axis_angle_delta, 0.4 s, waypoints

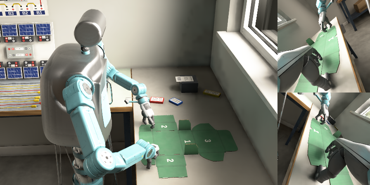R 361 -141 804, 6 14 -99, 41 90 15, 32, tips 14 14 108, 16 78 107, 6 43 74. L 341 155 804, 8 -12 -99, -52 84 -15, 33, tips 14 -13 108, 16 -78 107, 6 -44 75. Base. Camera 349 -1428 1898, -3 88 -48, 100 3 -2

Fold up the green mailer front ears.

right position: 0.0 0.8 0.9; rotation: 0.99 -0.03 -0.10 0.6; gripper: 2.9; thumb: 0.2 0.2 -0.1; index: 0.0 0.0 0.0; middle: 0.0 0.0 0.0
left position: 0.0 -0.6 0.8; rotation: -0.98 -0.07 0.20 0.6; gripper: 1.8; thumb: 0.2 -0.3 -0.1; index: 0.0 0.0 0.0; middle: 0.0 0.0 -0.1
